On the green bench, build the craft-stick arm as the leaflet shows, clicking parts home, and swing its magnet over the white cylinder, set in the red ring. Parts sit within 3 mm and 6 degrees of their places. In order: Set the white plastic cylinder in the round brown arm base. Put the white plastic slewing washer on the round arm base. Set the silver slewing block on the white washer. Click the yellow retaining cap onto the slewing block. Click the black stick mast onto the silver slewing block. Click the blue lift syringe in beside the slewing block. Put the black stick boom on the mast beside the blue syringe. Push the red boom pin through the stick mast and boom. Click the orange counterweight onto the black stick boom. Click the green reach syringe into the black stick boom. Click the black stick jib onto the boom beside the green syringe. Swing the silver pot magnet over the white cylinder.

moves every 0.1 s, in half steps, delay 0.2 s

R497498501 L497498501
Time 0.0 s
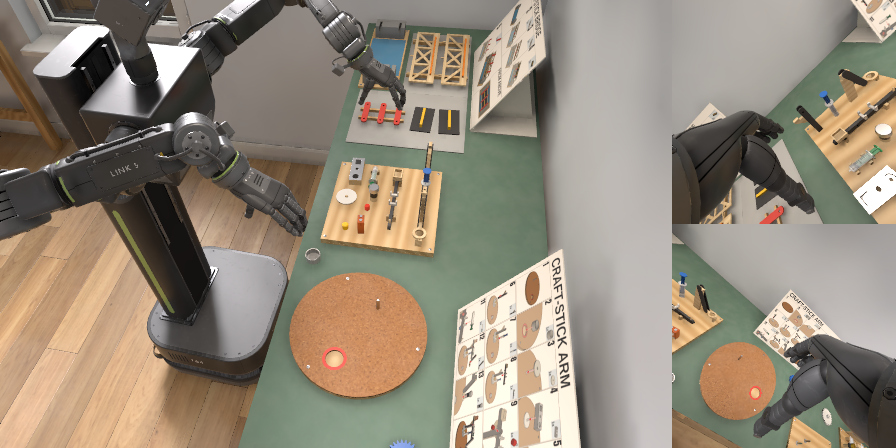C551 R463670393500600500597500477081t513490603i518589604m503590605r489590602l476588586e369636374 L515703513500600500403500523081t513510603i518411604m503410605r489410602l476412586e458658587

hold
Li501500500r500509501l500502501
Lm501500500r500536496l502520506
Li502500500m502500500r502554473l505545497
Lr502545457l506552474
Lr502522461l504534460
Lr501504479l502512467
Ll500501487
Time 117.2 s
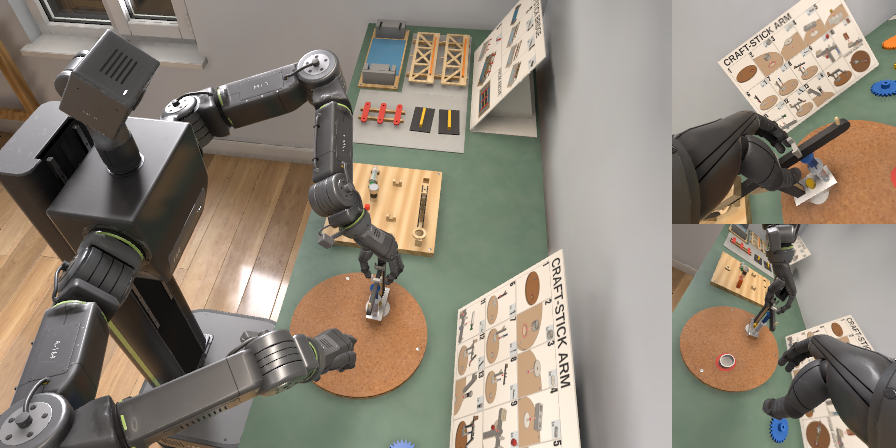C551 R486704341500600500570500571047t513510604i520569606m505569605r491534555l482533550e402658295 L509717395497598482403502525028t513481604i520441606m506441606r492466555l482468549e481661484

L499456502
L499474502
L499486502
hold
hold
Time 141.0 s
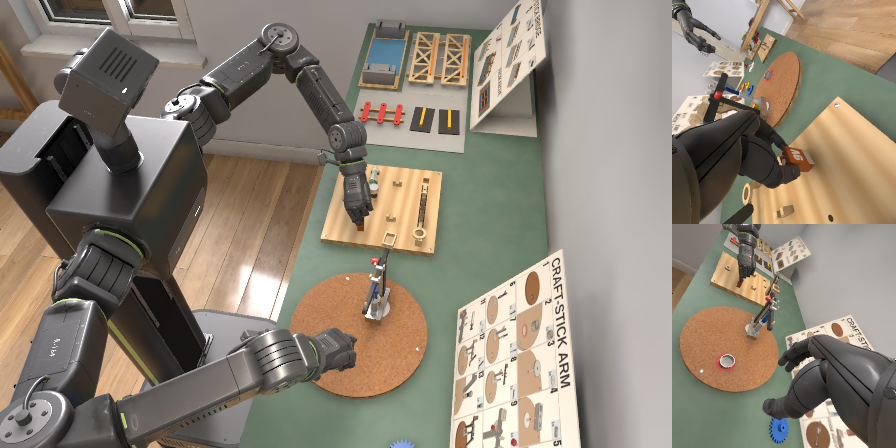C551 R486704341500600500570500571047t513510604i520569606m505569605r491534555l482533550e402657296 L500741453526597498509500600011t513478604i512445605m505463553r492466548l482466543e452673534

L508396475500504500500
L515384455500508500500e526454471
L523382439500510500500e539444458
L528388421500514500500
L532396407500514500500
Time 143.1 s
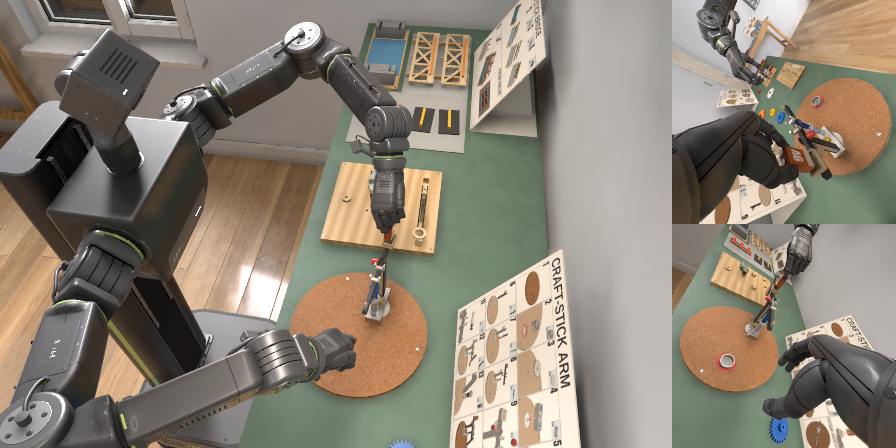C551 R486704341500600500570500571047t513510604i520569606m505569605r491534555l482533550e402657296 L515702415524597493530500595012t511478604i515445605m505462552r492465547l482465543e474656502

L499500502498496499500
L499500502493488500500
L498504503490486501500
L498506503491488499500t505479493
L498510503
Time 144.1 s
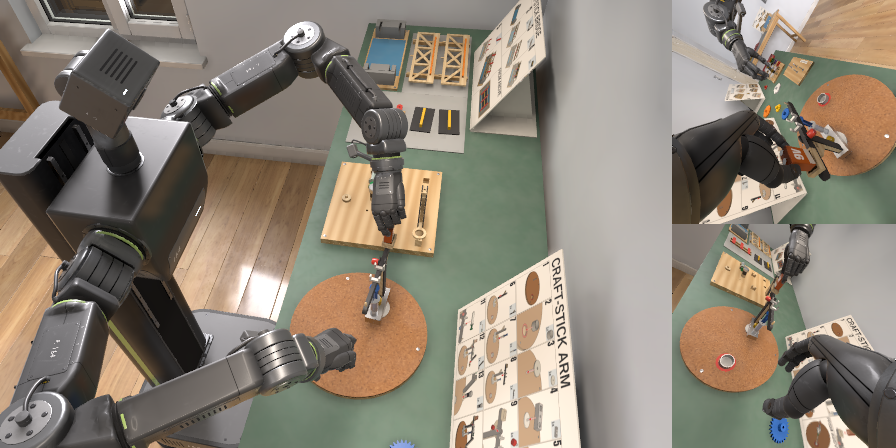C551 R486704341500600500570500571047t513510604i520569606m505569605r491534555l482533550e402657296 L515704415525596490523505597012t514478604i514445605m505462552r492464547l482465543e473658504

L499498502
hold
hold
L498498499
hold
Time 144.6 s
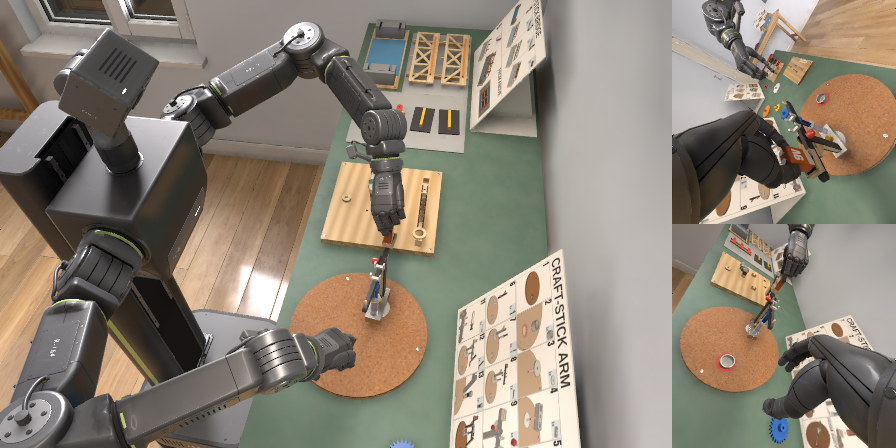C551 R486704341500600500570500571047t513510604i520569606m505569605r491534555l482533550e402657296 L515705415525596490523505597012t514478604i514445605m505462552r492464547l482465543e473658504

hold
hold
hold
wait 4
L499492502
L499482502
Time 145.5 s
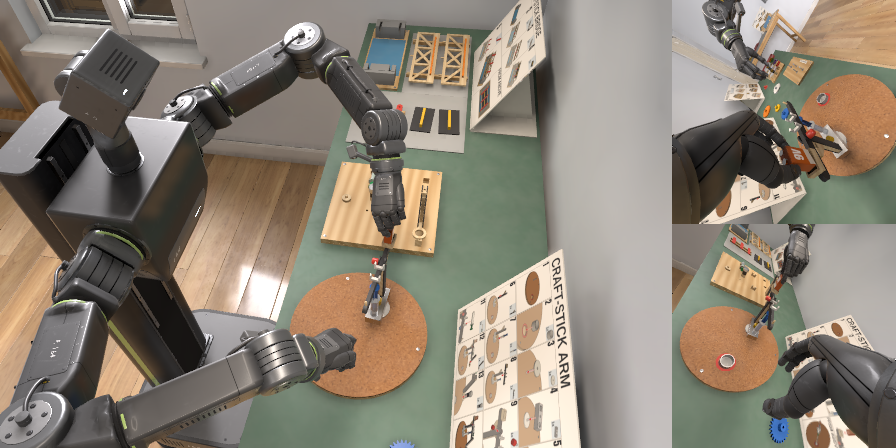C551 R486704341500600500570500571047t513510604i520569606m505569605r491534555l482533550e402657296 L515705415525596490523505597012t514478604i514445605m505462552r492464547l482465543e473658504

L497474501
L497472501
hold
L497488501
hold
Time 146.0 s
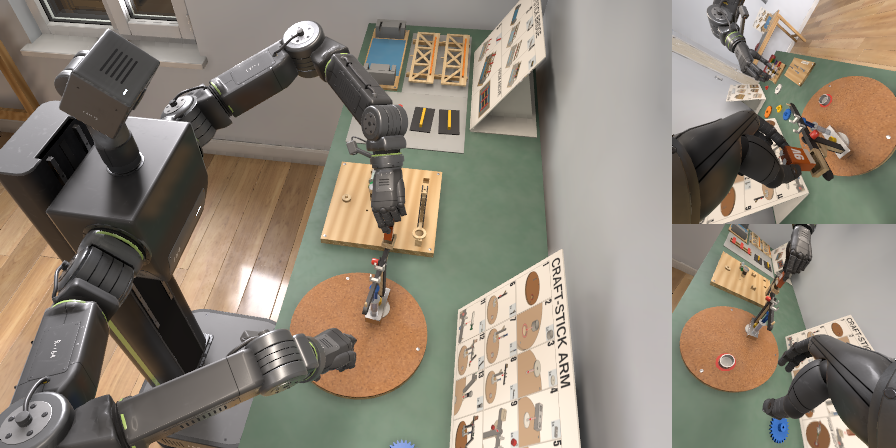C551 R486704341500600500570500571047t513510604i520569606m505569605r491534555l482533550e402657296 L515701415525596490523505597012t514478604i514445605m505462552r492464547l482465543e473657504

hold
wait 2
L499502502501506498500
L499506502503512495500
L497510501504516493500
L497510501504516493500
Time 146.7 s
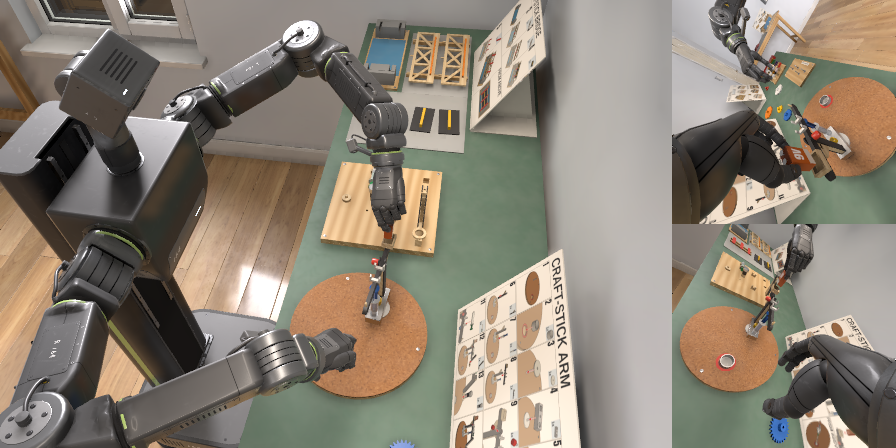C551 R486704341500600500570500571047t513510604i520569606m505569605r491534555l482533550e402657296 L515701415525596490525504597012t514478604i514445605m505462552r492464547l482465543e473657504

L497512501503512495500
L499510502502508497500
L499512502
L499512502
L497512501e502500497
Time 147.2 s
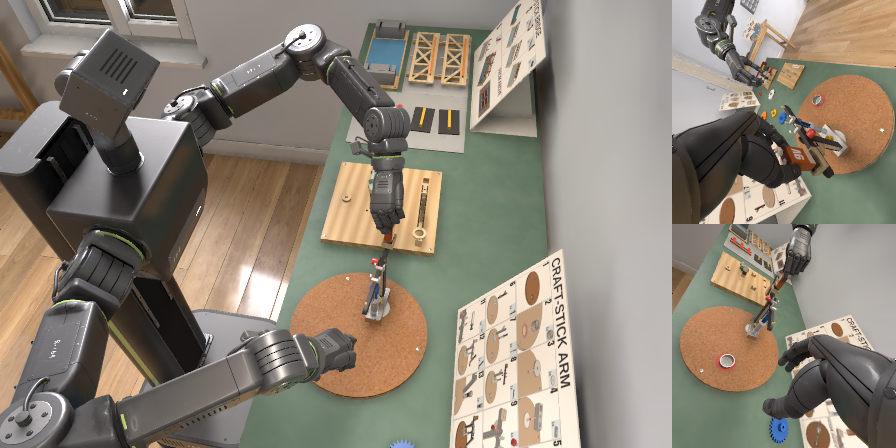C551 R486704341500600500570500571047t513510604i520569606m505569605r491534555l482533550e402657296 L515703415527596490533501594012t514478604i514445605m505462552r492464547l482465543e474659503

L496512502
L496512502
L497510501
L499508502
hold
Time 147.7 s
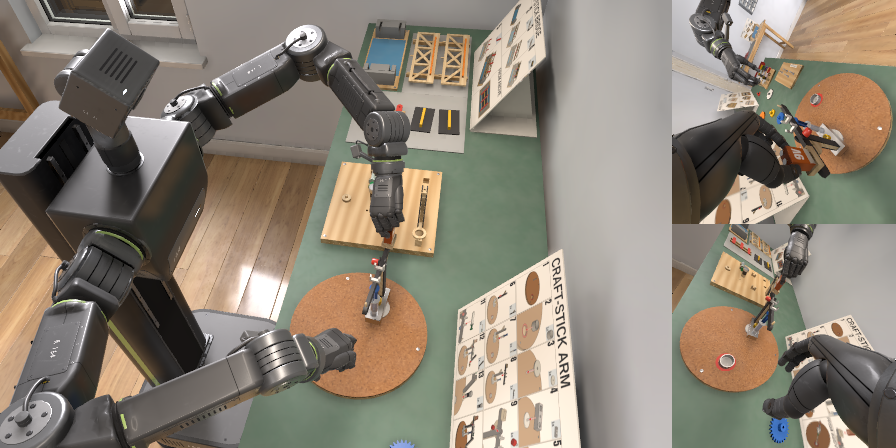C551 R486704341500600500570500571047t513510604i520569606m505569605r491534555l482533550e402657296 L515706415527596490533501594012t514478604i514445605m505462552r492464547l482465543e474659503

hold
hold
hold
hold
hold
hold
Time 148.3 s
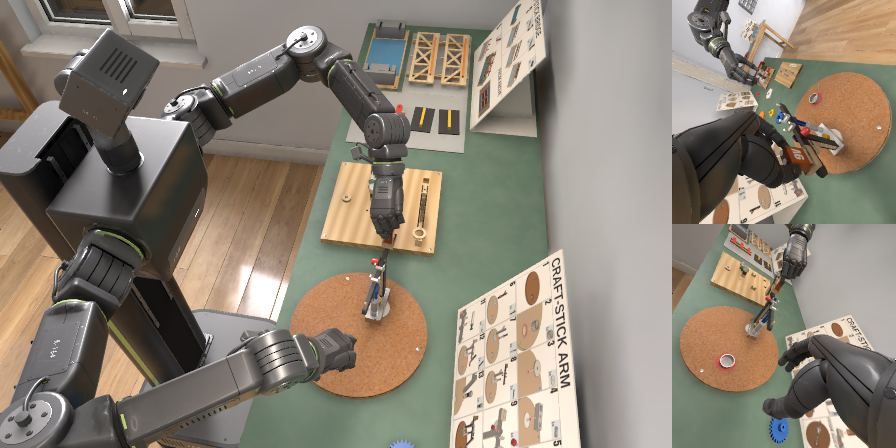C551 R486704341500600500570500571047t513510604i520569606m505569605r491534555l482533550e402657296 L515706415527596490533501594012t514478604i514445605m505462552r492464547l482465543e474659503

L496502502t502474490i502524490
L498506503t504465483i505533482
L498510503t504464482i504534481
L498514503t504464482i502535480
L498516503
L499518502
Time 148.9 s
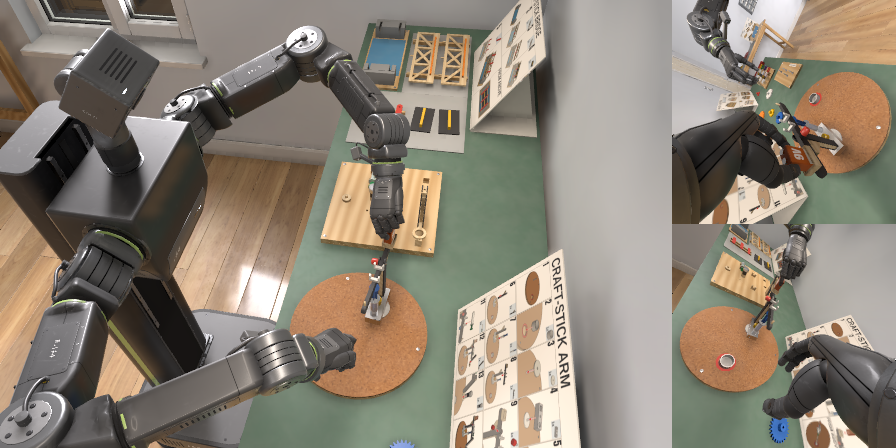C551 R486704341500600500570500571047t513510604i520569606m505569605r491534555l482533550e402657296 L515707415527596490533501594011t513477604i513445605m505462552r492464547l482465543e474660503

L499520502
L500522500t507464482i507534481
hold
Lt506463482
L499510497
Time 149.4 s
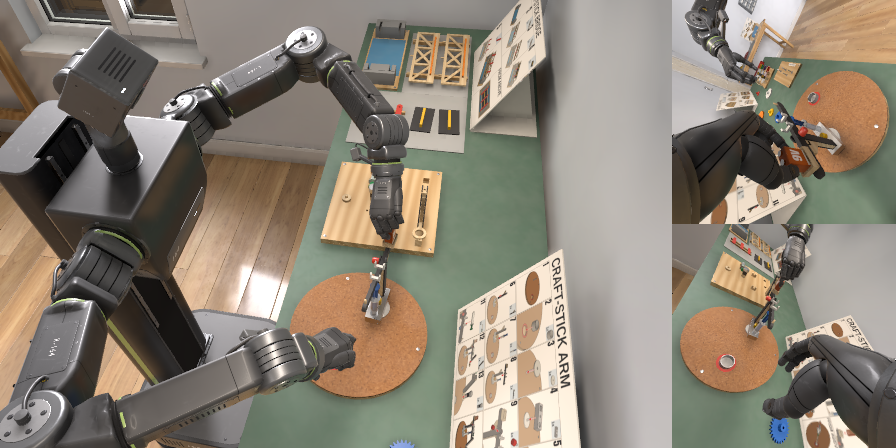C551 R486704342500600500570500571047t513510604i520569606m505569605r491534555l482533550e402657296 L515708416528595489533501594012t512478604i513446605m505462552r492464547l482465543e474661504

L498502496
L499494495
L499490495
L498490496
hold
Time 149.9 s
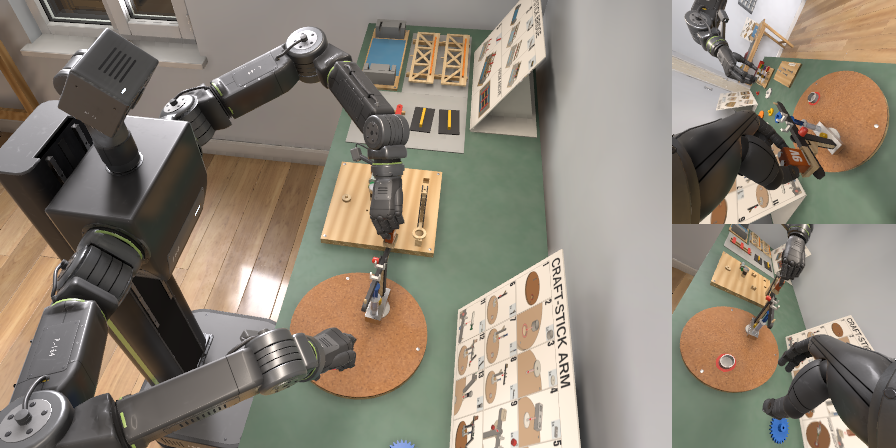C551 R486704341500600500570500571047t513510604i520569606m505569605r491534555l482533550e402657296 L515708415528596490533501594012t512478604i513446604m506462552r492464547l482465543e475660503

hold
hold
hold
hold
Lt505463482
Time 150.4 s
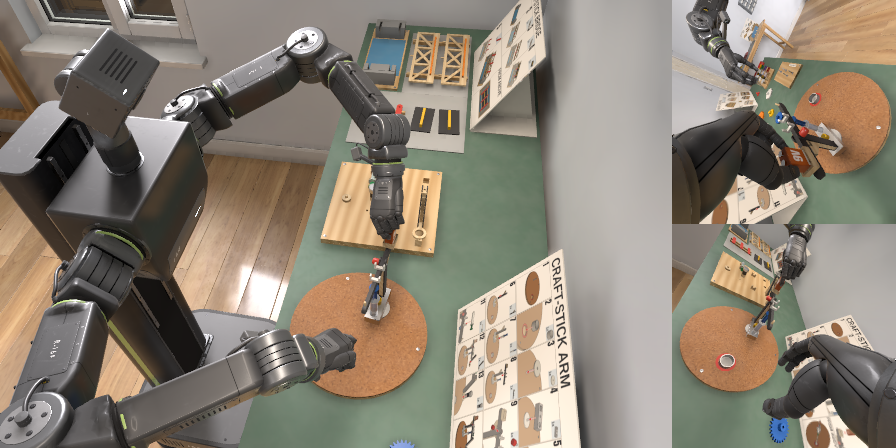C551 R486704341500600500570500571047t513510604i520569606m505569605r491534555l482533550e402657295 L515707415527596490533501594012t512478604i513446605m506462552r492464547l482465543e474660503

Lt502480494i503519493
Lt501500500i500501500
Lt500501500i500499500
Lt500501500i500499500
Lt500501500i500499500
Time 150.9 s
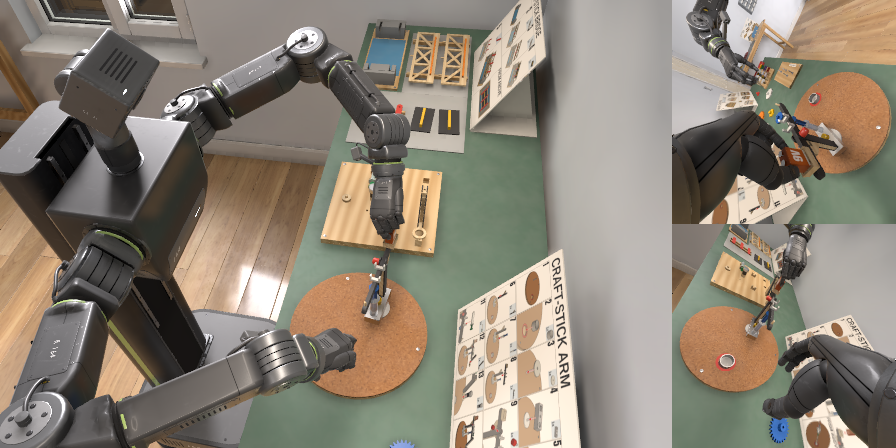C551 R486704341500600500570500571047t513510604i520569606m505569605r491534555l482533550e402657296 L515707415527596490533501594014t512480604i513445605m506462552r492464547l482465543e474660503

Lt500502500i500498500
Lt500506500i500493500m500501504r500502502l500501503
Li500493500m500502506r500502503
Lt501503500i500496500m500501507r500502505l501502505
Lt501500500i500499500m500500505r500500504l500501502
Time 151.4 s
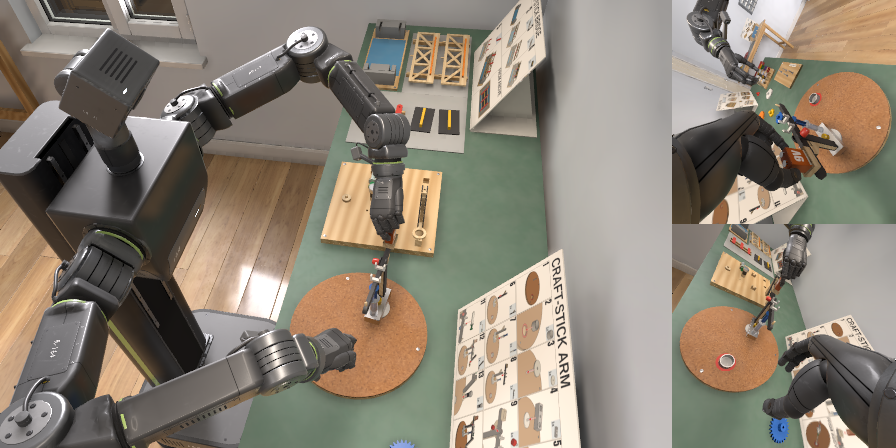C551 R486704341500600500570500571047t513510604i520569606m505569605r491534555l482533550e402657296 L515707415527596490533501594020t512484604i512440605m506463554r492465548l482466544e474660503

L497494501m500500504r500500503
L497488501t500499500l500500501
L497478501r500500502
L499468502m500500501e496482495
L497466510500494500500r500500502l500500501
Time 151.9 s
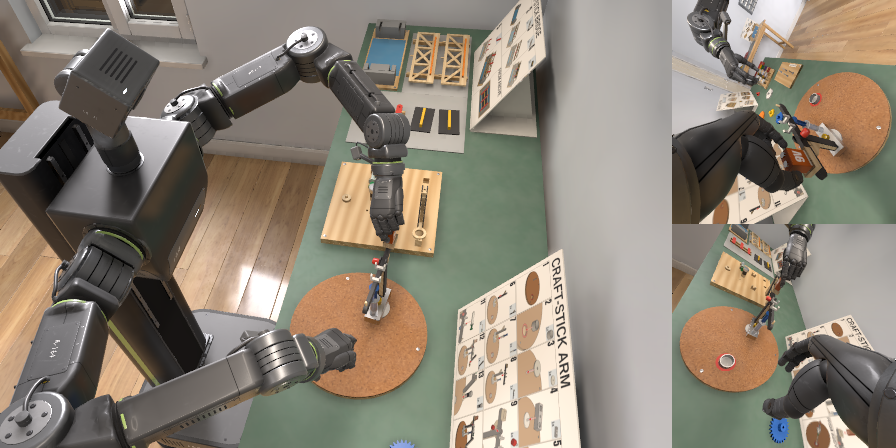C551 R486704341500600500570500571047t513510604i520569606m505569605r491534555l482533550e402657296 L515706415527596490533501594022t513485604i512437605m506464562r492466553l482467547e474660503

L490470524501486503500l500500501
L481484544501474505500l500500501
L474502563501464505500l501500502
L470518578500456507500
L468528585500452507500
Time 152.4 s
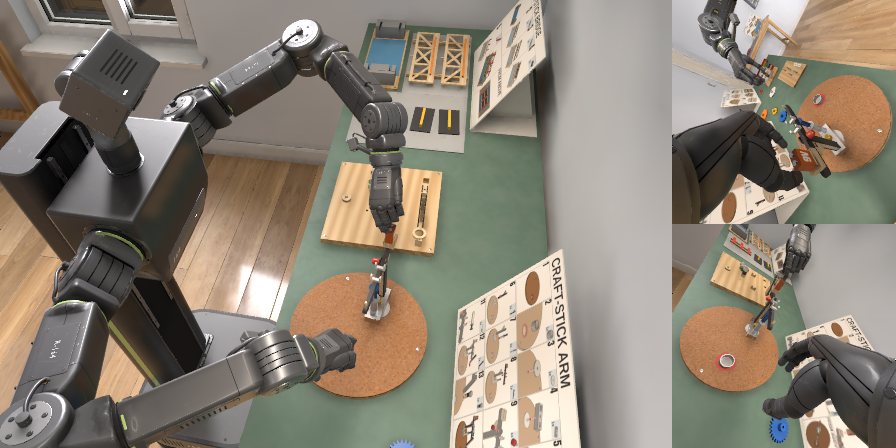C551 R486704341500600500570500571047t513510604i520569606m505569605r491534555l482533550e402657296 L514701418527596492525501597022t512485604i512437605m506464562r492466555l482467549e470656508

L467534587501450510500e445496572
L467536587501448510500e443498568
L465536586500448512500e442504566
L465536586498448511500e441524567
L467536587498450511500e441540567
